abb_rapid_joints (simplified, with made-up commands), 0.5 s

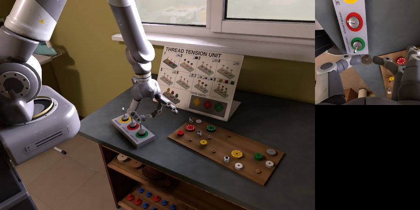R joints 19 32 18 131 -34 24 31, 453 -20 861, 0 -1 -100, 97 -24 0, 28, tips 0 -28 158, 30 110 168, 0 23 160, -30 111 167. Torso joints 800. Camera -31 -678 1406, 54 66 -51, 74 -67 -9
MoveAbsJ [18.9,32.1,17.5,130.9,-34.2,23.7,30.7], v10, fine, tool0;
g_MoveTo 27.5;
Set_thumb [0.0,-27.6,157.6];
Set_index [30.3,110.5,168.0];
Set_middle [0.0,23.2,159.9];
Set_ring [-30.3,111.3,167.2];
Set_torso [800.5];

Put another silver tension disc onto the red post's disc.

MoveAbsJ [5.8,32.0,18.2,133.7,-38.1,21.0,43.5], v200, fine, tool0;
g_MoveTo 12.8;
Set_thumb [0.0,-26.3,157.2];
Set_index [30.3,111.0,167.4];
Set_middle [0.0,20.9,159.2];
